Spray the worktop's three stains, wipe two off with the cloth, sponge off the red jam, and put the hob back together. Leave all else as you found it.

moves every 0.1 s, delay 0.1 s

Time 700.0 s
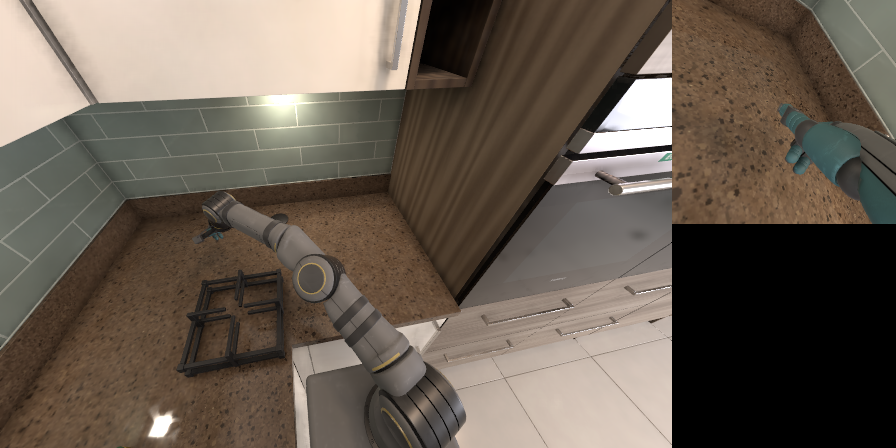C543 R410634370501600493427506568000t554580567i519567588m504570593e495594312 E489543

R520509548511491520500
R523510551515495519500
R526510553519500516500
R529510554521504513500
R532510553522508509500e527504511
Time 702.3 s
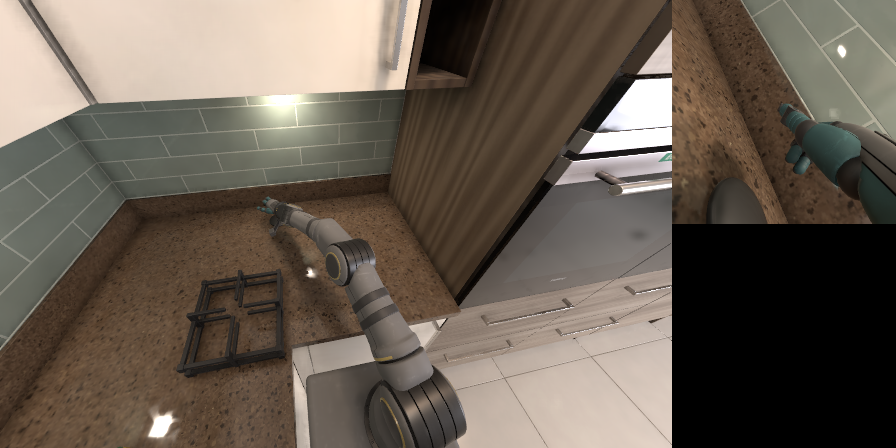C543 R439644420484586549437453562000t554580567i519568588m504570593e509593321 E489543

hold
hold
R497508502
R494517503499500500500
R492525505498501501500
R493528506
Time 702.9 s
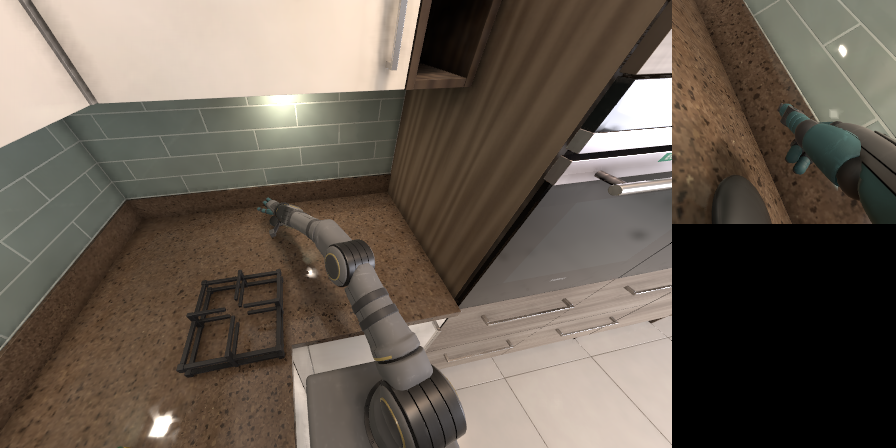C543 R438646420484586548437453562000t554580567i519568588m504570593e508595321 E489543

R495526505
R497523502
R500515498500500500500
R505512492499499499500
R511507491e484475487
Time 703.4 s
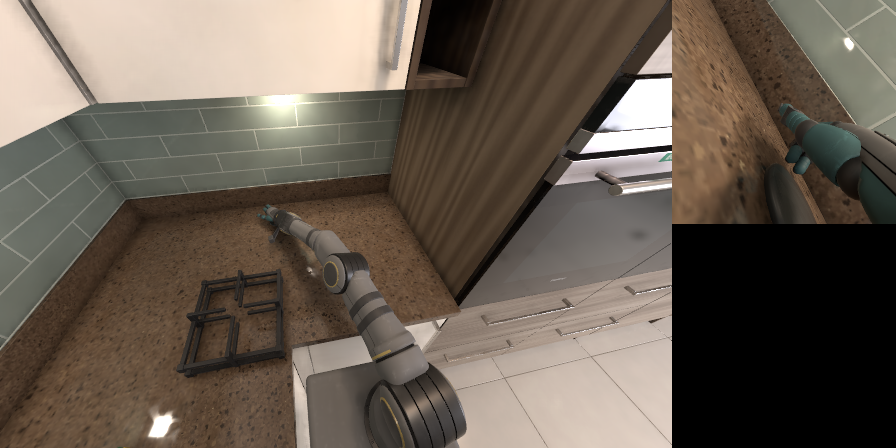C543 R436655421484587547437454563000t554580567i519568588m504570593e507606323 E489543

R516501491499500499500e478471483
R521499492e477472480
R528498489498502498500m500497500e480469478
R535497484498502498500
R540497480498502497500i500498501
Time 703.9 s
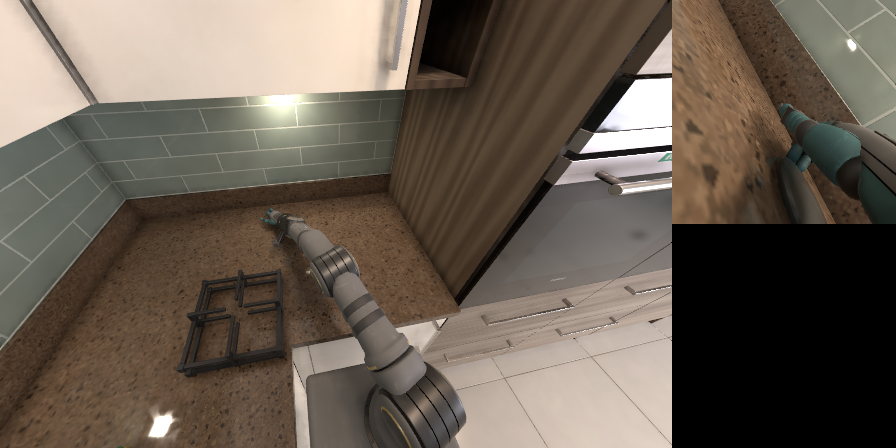C543 R441656418484587546436456563000t554580567i519569588m504573593e500596317 E489543

R542497477m500497500
R541497476498501497500m500497500
R540498475
R539498474498500497500i500500499
R539499474498500497500
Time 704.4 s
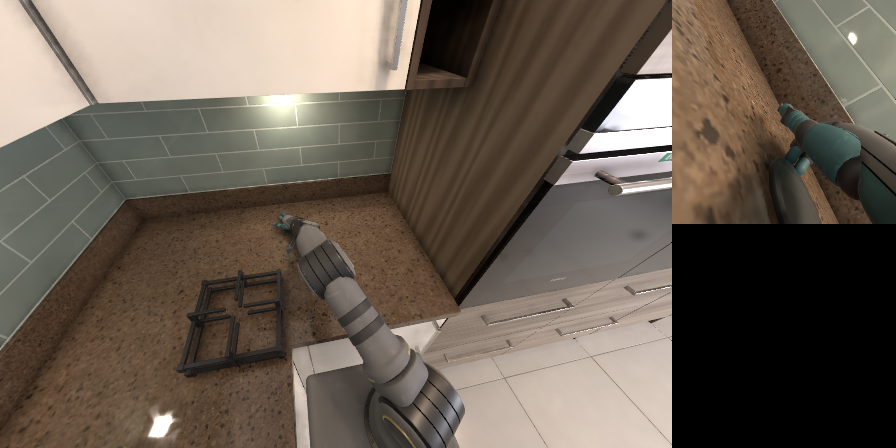C543 R457656408488589544435459565000t554580567i519567589m504569593e497581308 E489543

R539499474498500497500m500501500
R539499474497500497500
R539499475497500497500
R539499475497500497500
R539499475498500497500
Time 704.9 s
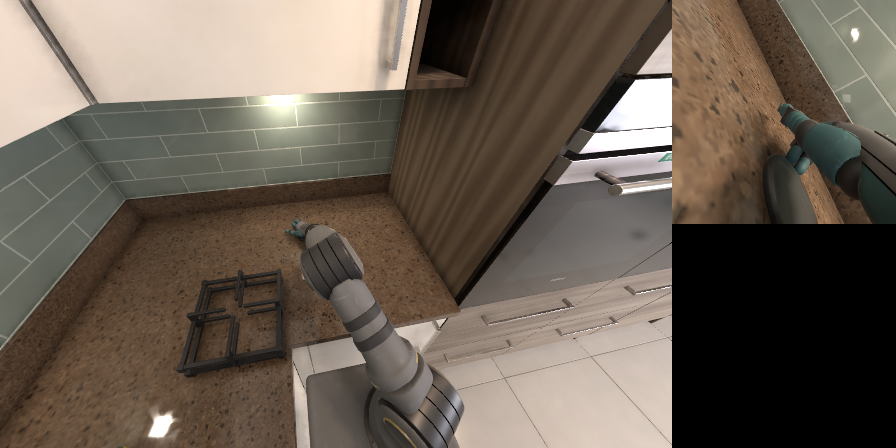C543 R470655400491590542434463565000t554580567i519567588m504570593e500573304 E489543

R539499475498500497500
R539500475498500497500e510483488
R538500475498500497500
R539500475498500497500
R538499475498500497500i500500501
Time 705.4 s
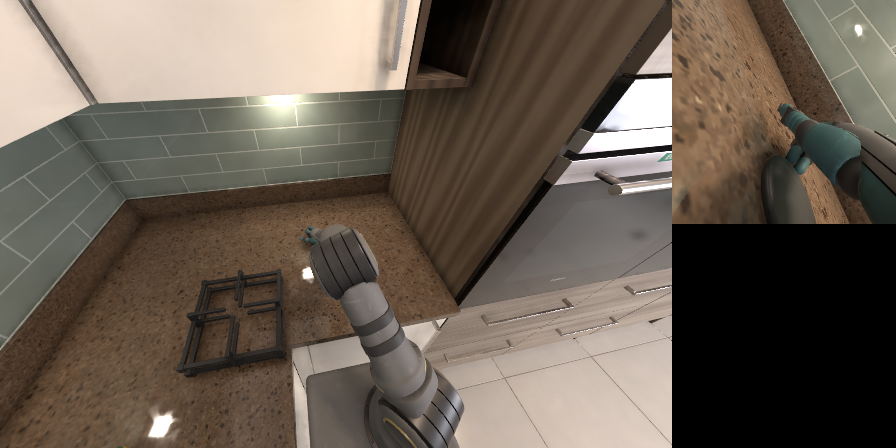C543 R486655389495592540432467566000t554580567i519568588m504570593e505565299 E489543

R538499474497500497500
R538499475
R537499475497500497500
R534499478
R525500484i500499499
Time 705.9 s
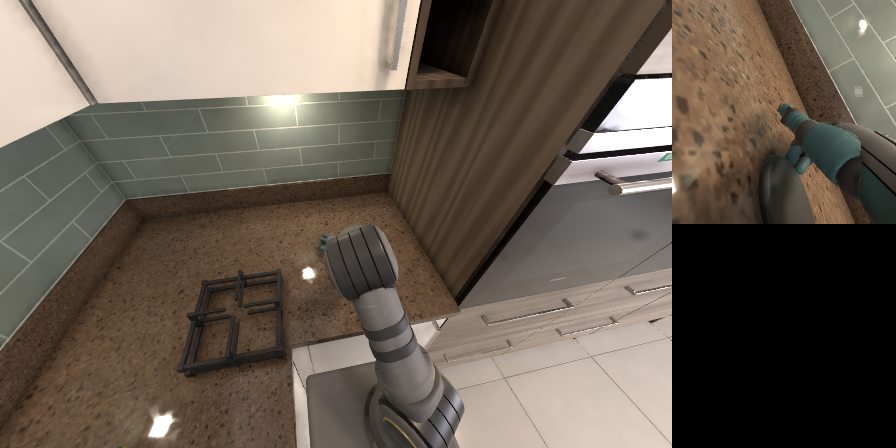C543 R499655380498593538431471567000t554580567i519568589m504570593e510560296 E489543

R514499491
R504495498
R498489503
R495481504
R495476504
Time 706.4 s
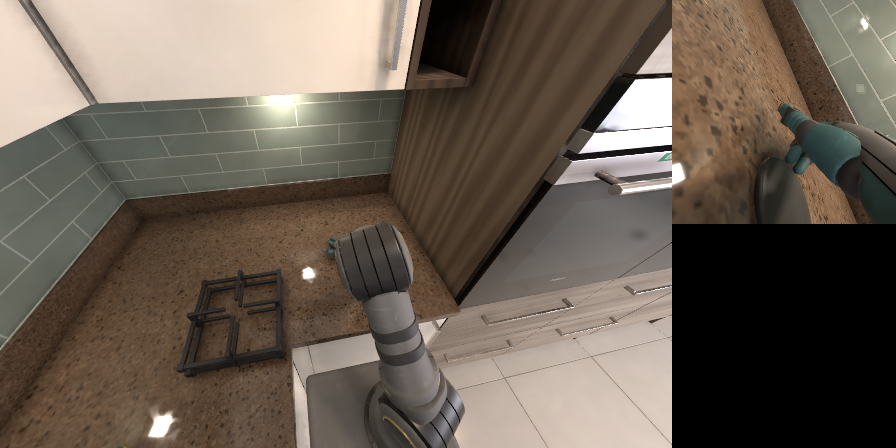C543 R505654377499593537431473567000t554580567i519567588m504570593e514558294 E489543

R497472503
R498472502
R499479501
R500487501
hold
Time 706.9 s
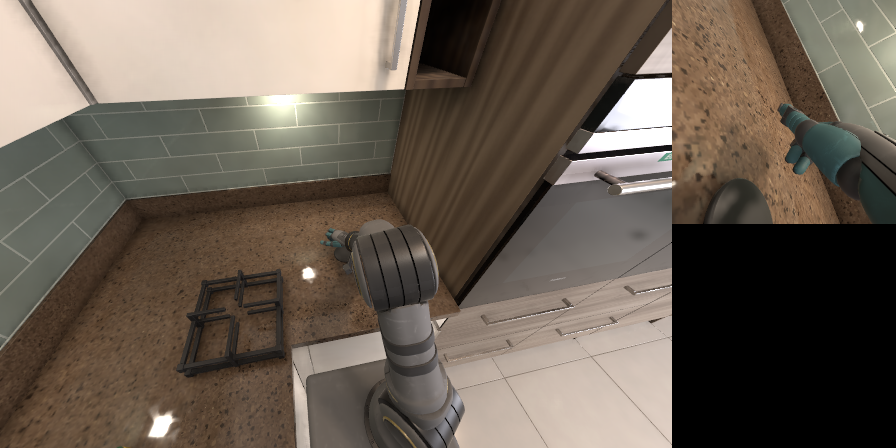C543 R503644378499593537431473567000t554580567i519567588m504570593e519553288 E489543

hold
hold
hold
B497500500
B488499500
B474498500
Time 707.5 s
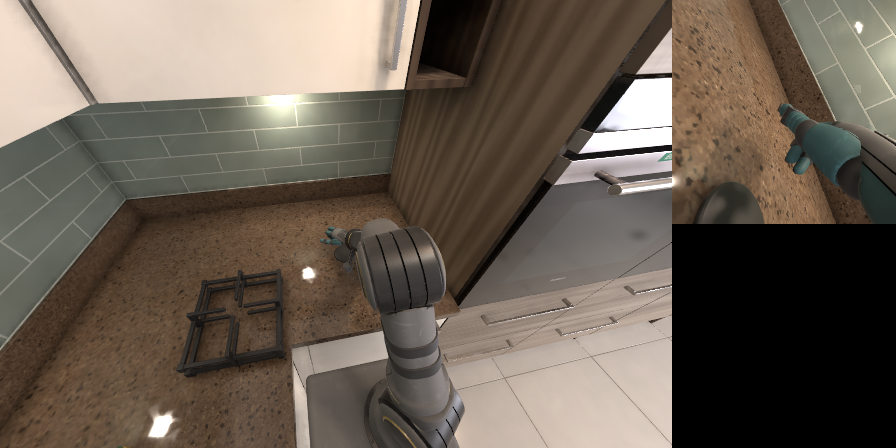C543 R503643378499593537431473567000t554580567i519567588m504570593e520553287 E489543

B460497501
B449497501
B441496501
B436496500
B435496501
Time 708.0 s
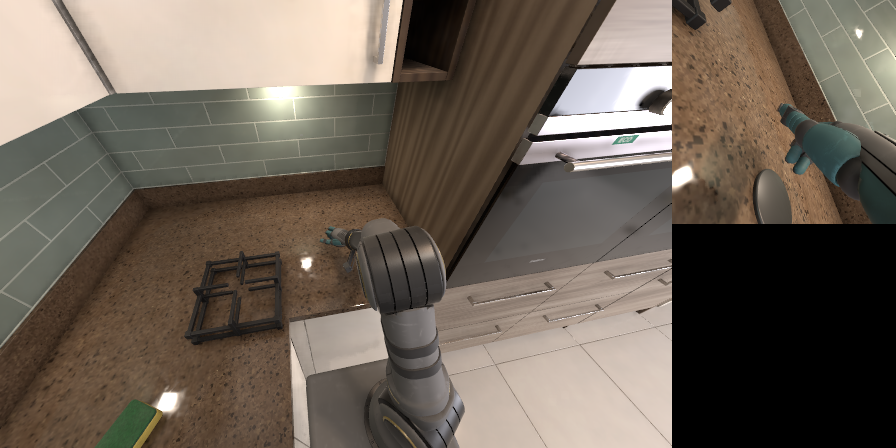C543 R503643378499593536431473567000t554580567i519567588m504570593e520553287 E489543

B437496501
B442496501
B450497500
B461497500
B474498501
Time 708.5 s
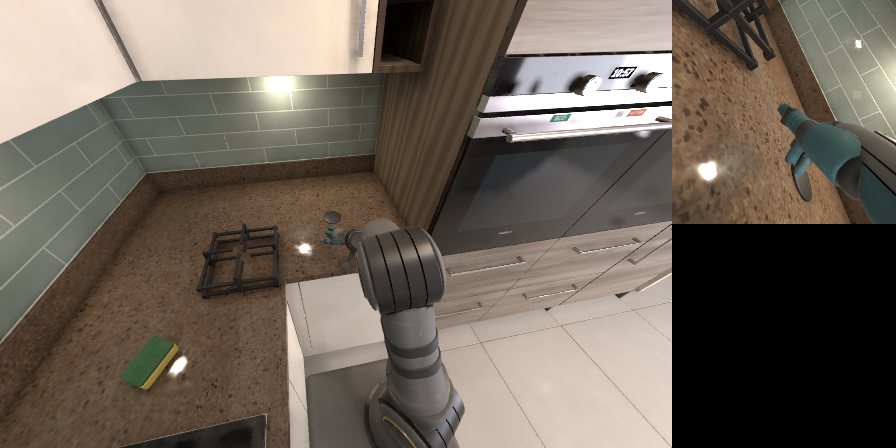C543 R503643378499593537431473567000t554580567i519567588m504570593e519553288 E489543

B488499501
hold
hold
hold
hold
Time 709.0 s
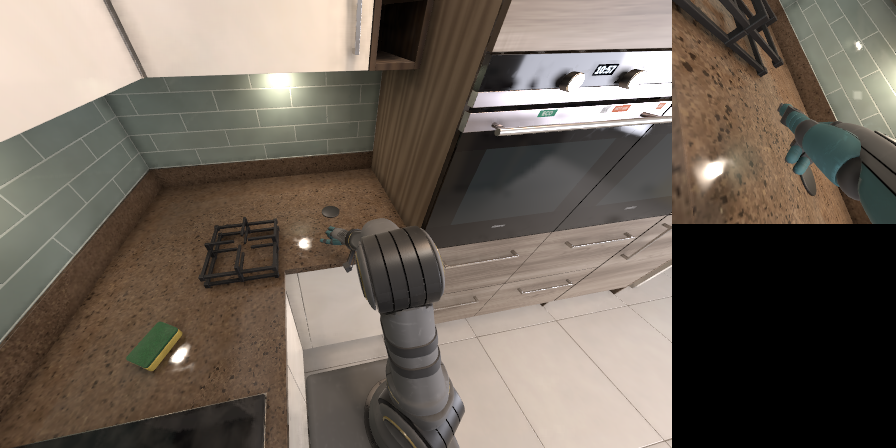C543 R503643378499593537431473567000t554580567i519567588m504570593e519553287 E489543

hold
hold
R503485494
R505469486500501501500
R507451478500502501500
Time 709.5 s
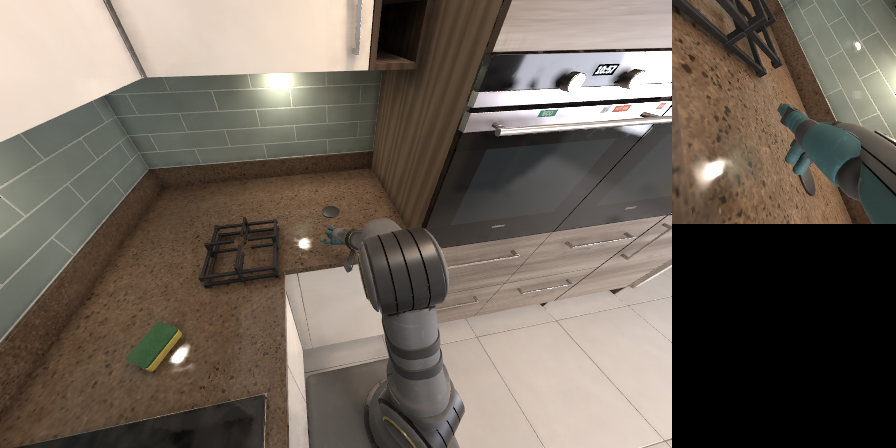C543 R504641377499593536431473567000t554580567i519567588m504570593e520553287 E489543

R508440473500502502500
R508433474501503502500
R508429479502504503500
R506430495503507503500
R504435514504509504500
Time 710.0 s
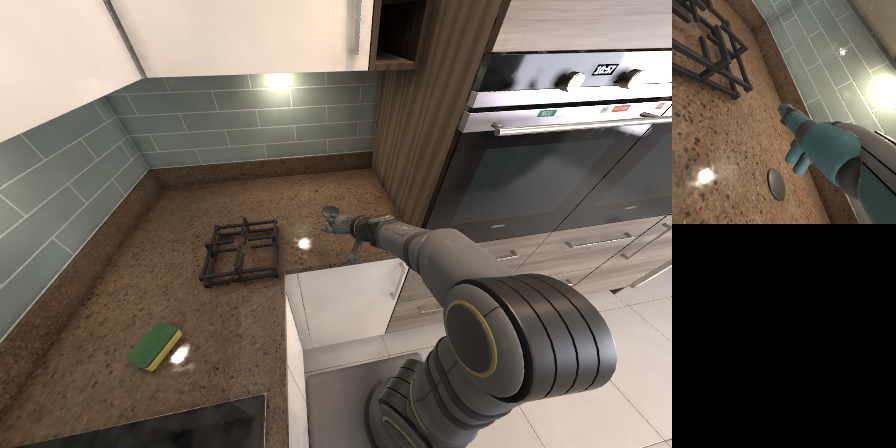C543 R506618368498593537434470569000t554580567i519567588m504570593e539547268 E489543

R498454538504510505500
R492476556503510506500
R487498567503509506500
R485514571503508505500
R485527569503507504500
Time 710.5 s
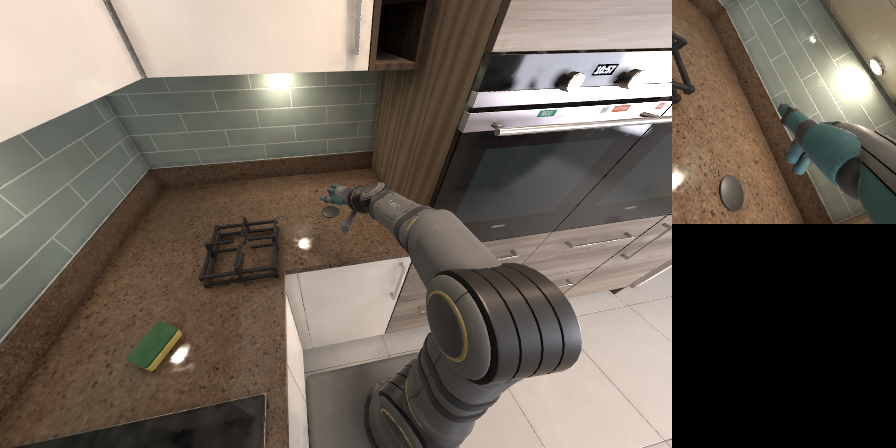C543 R504605384496591541445463575000t554580567i519567588m504570593e535547270 E489543

R486536567503506503500
R486543564503505502500
R488548562503504502500
R488551560503503502500
R488553559502503502500
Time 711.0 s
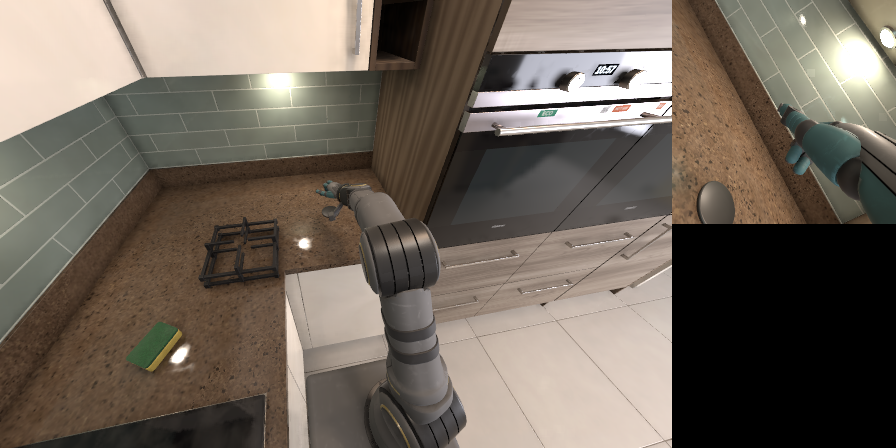C543 R498621411496589545453459578000t554580567i519567588m504570593e519559299 E489543

R487554557502503502500
R488554555
R489549549502502501500
R491542541
R494529527
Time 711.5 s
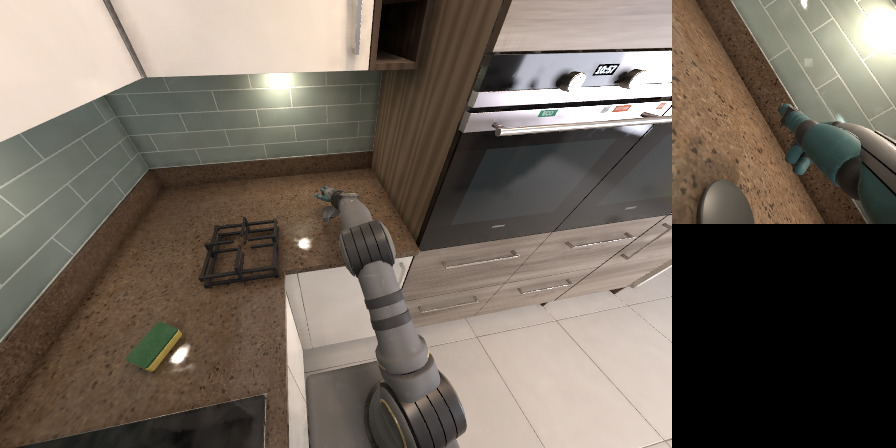C543 R493640430496589546456457579000t554580567i519567588m504570593e515579317 E489543

hold
hold
hold
R501500501
hold
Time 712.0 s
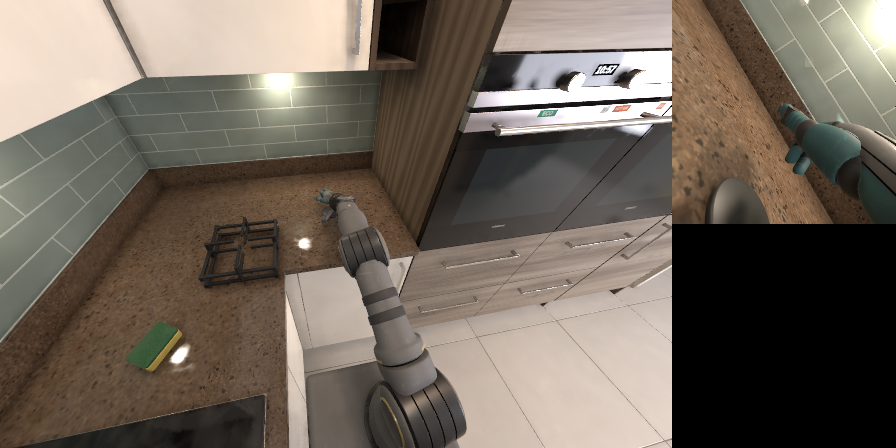C543 R492644434496588547456456578000t554580567i519567588m504570593e515585320 E489543

R501501501500501500500
R498508503500502500500
R495517506500504500500
R492525508500506500500
R491528508500507500500
R493527506
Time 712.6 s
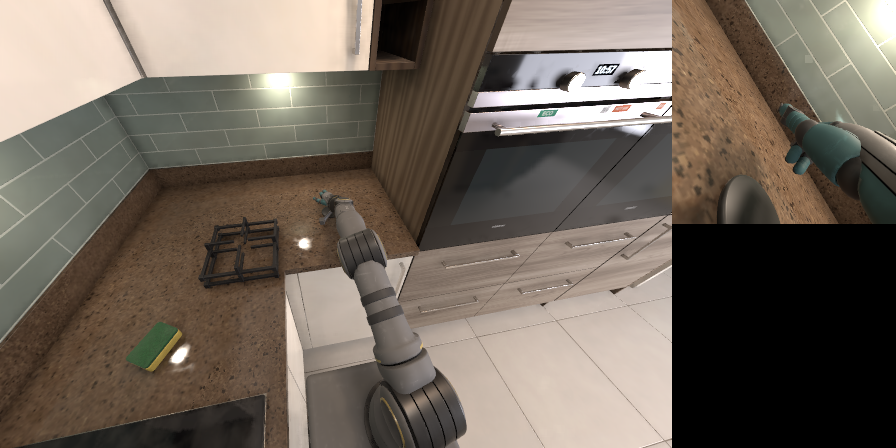C543 R491648435498588547459457580000t554580567i519567588m504570593e514588321 E489543

R497523502
R506516492499502499500
R516508480499501498500
R523502469498500497500e478476481
R529499463497500497500e480471478
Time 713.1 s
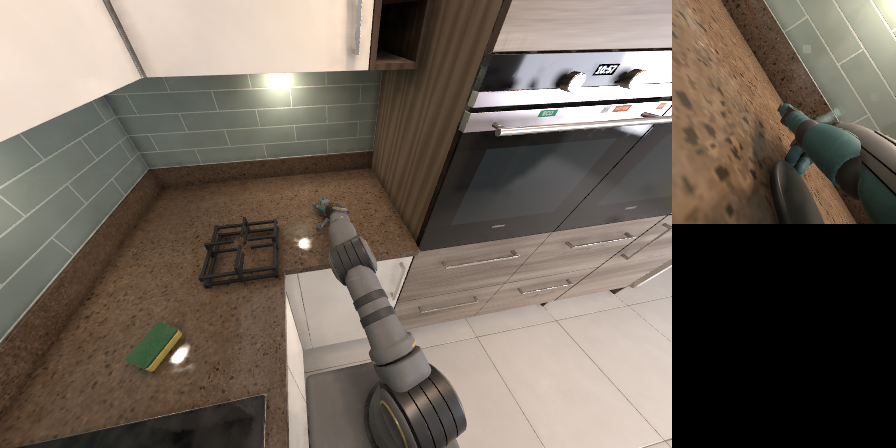C543 R491656435501589546462458582000t554580567i519567588m504571593e509593321 E489543

R531498461496501497500
R531498460496501498500
R530498460496501498500
R530498460496500497500
R530499460496500497500m500499500
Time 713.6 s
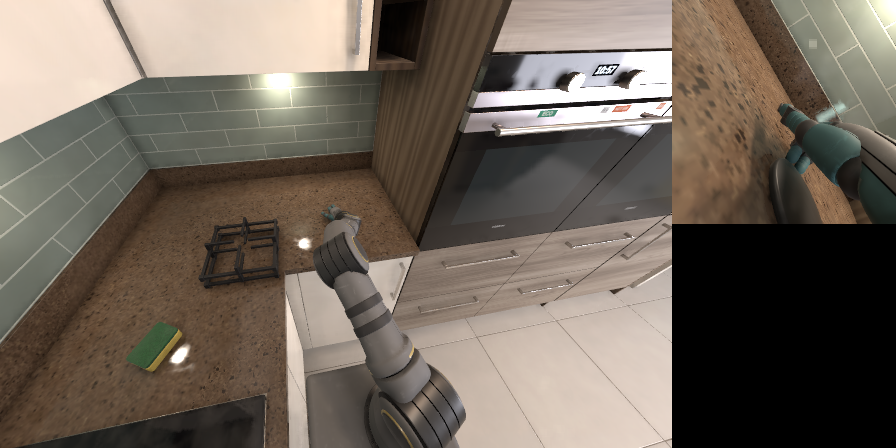C543 R503656419504591542461462584000t554580567i519567588m504571593e503580312 E489543

R530499460496500497500
R529499460496500497500
R530499460496500497500e504478483
R529499460495500497500e505480483
R530499460
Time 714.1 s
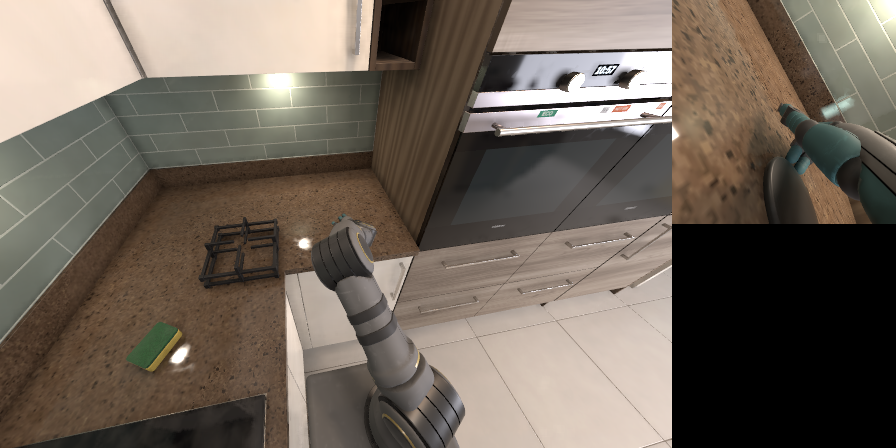C543 R514655404508592538459468586000t554580567i519567588m504570593e505571305 E489543

R530499461495500498500
R530499461496500498500
R530499461496500497500
R529499461496500497500
R528499462496500497500e511483485
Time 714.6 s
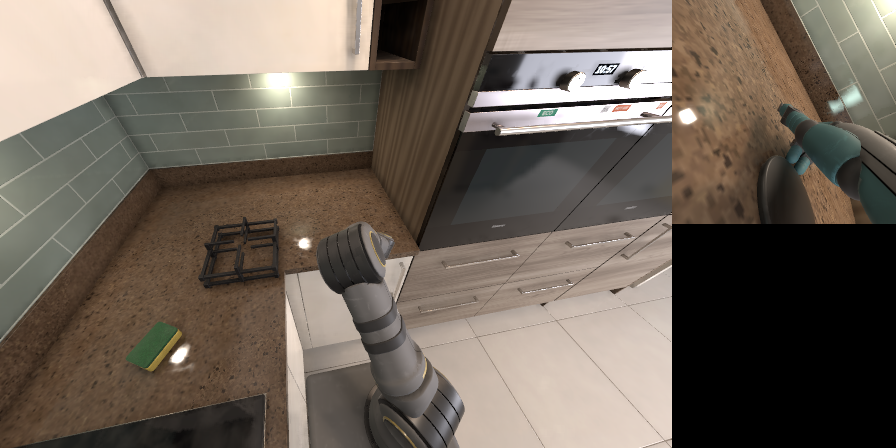C543 R524655390510593534458473587000t554580567i519567588m504570593e508565300 E489543

R526499465496500498500e510485486
R518500475e507490490
R510499486498500499500
R503491496
R499481502
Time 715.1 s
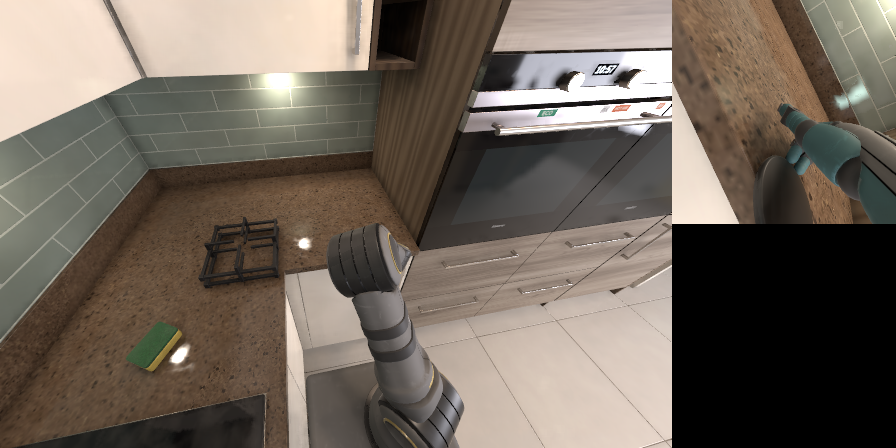C543 R533654378513594530458478588000t554580567i519567588m504570593e511560296 E489543

R497474506
R497472507m500501500
R498479505
hold
hold
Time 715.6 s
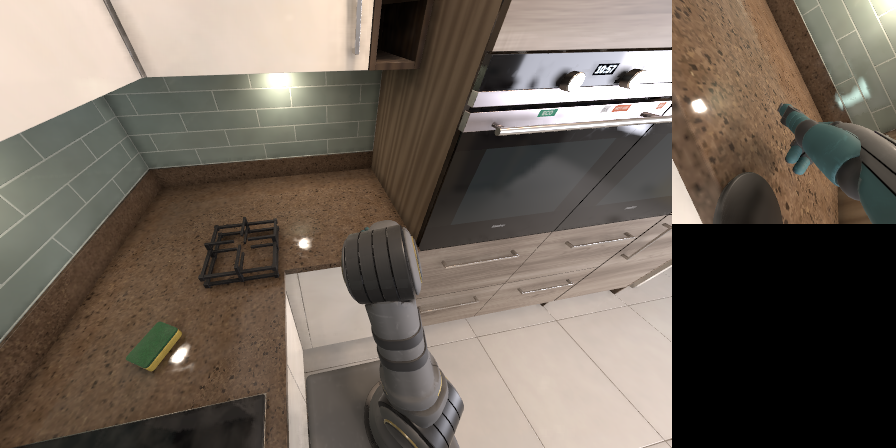C543 R532647379514595530458478588000t554580567i519567588m504571593e516555290 E489543

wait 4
R500500501
R499501501
hold
hold
hold
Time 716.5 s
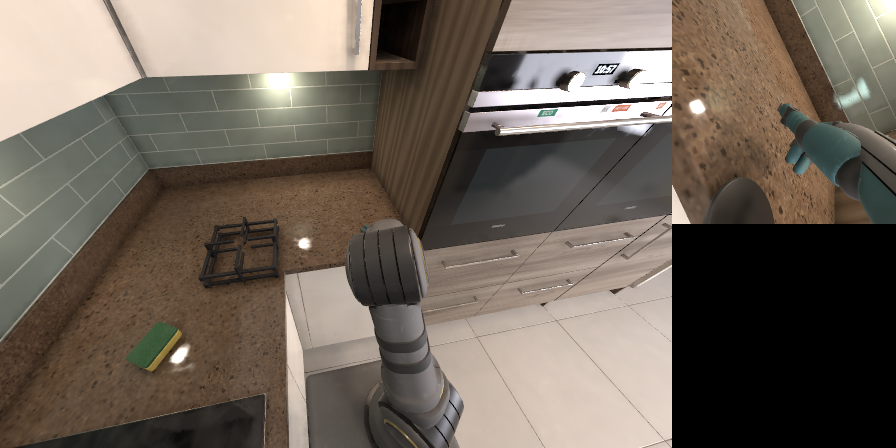C543 R532645380514594530458478588000t554580567i519567588m504571593e517555290 E489543

hold
R501490500
R501482500
R501481501
hold
hold
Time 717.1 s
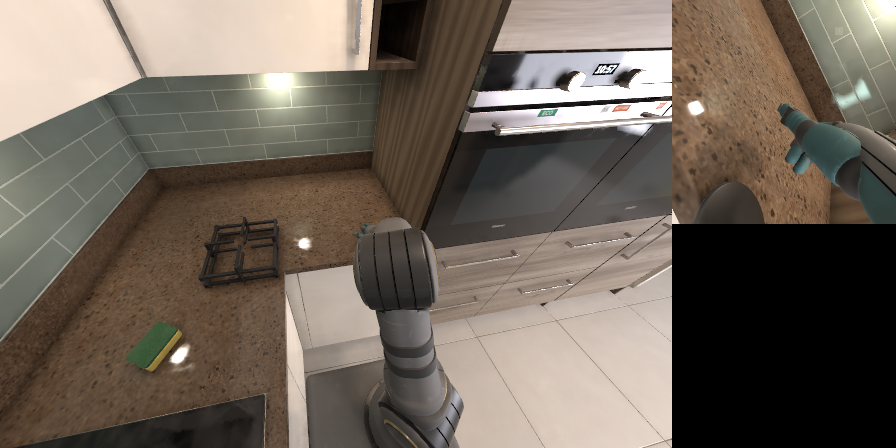C543 R532642380514594530458478588000t554580567i519567588m504571593e519553287 E489543

hold
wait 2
R500500500t502498501i500501502
Rt510483511i500505510m500502503
Rt506457527i499513516m500505506
Rt483433535i499516514m500514510
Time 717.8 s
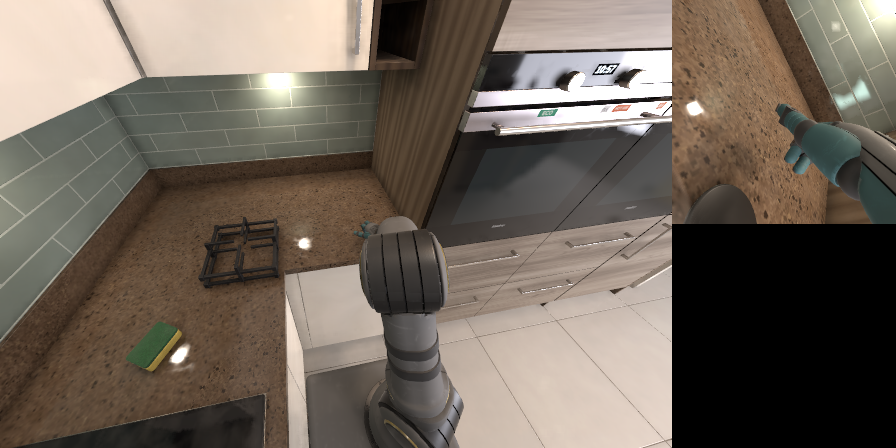C543 R532640380514594530458478588000t557576570i519569592m504572594e520552286 E489543

Rt453427525i499512506m499515508
Rt457448511m499509504
Rt470471500i499503499m500505502
Rt486489498
Rt494495499
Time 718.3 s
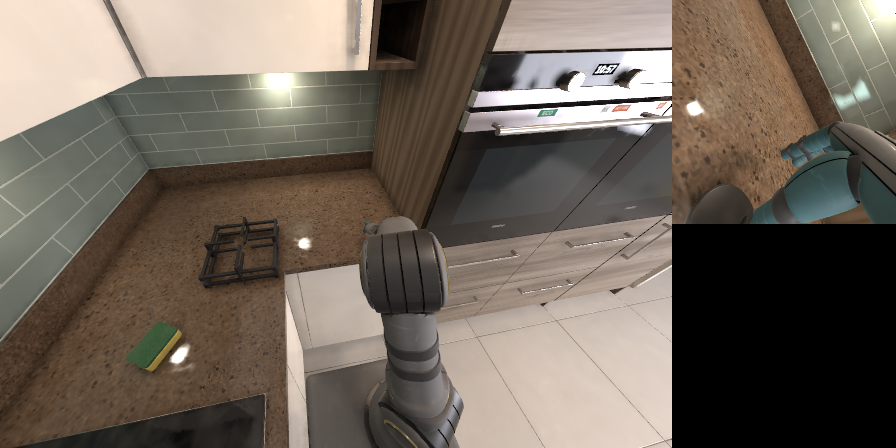C543 R532641380514594530458478588080t519494605i518585606m503588605e520552286 E489543

R500492496t497506501i500495501m500492500
R500478489t499512501i500488501m500488500
R500467483t499512501i500488501m500489500
R501464481499500500500t500511500i500490500m500488500
R501466483t500504500i500499500m500497500
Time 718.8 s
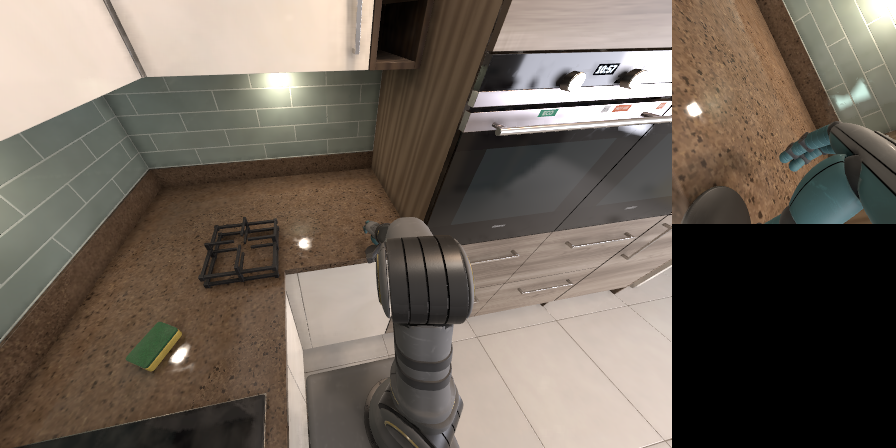C543 R532636377514595530458478588065t513501605i517577606m504579605e526549281 E489543

R501469485t500509500i500495500m500497500
R501468486t500501500i500500499m500498500
R501464485501500500500t500503500i500498500m500495500
R502462484i500497500
R502469486t500511499i500492500m500497499
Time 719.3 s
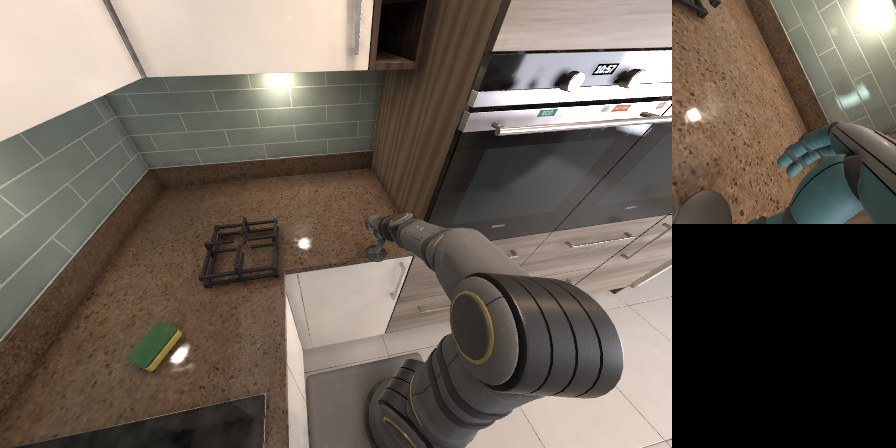C543 R531623371513595529457479588052t513508605i517573605m504572606e541547266 E489543

Rt500499500i501500500m500499500
Rt500504500i500497500m500497500
Rt500497500i500501500m499500500
hold
Rm500501500
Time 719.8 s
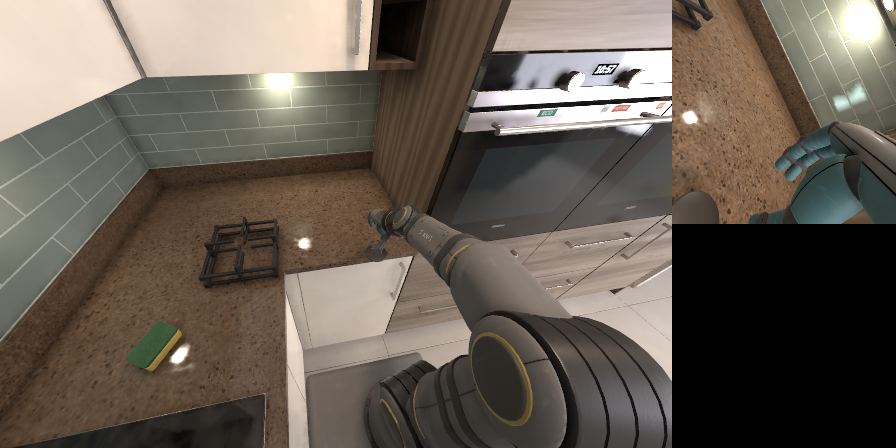C543 R532615367513595530457478588043t513512605i518568606m504568605e541547259 E489543

hold
R502503501499500500500t500499500e495499503
R504510501496500499500e491498508
R507522501492499499500e487498518
R509534502488498501500e486498529
R511544504486496504500e488500540
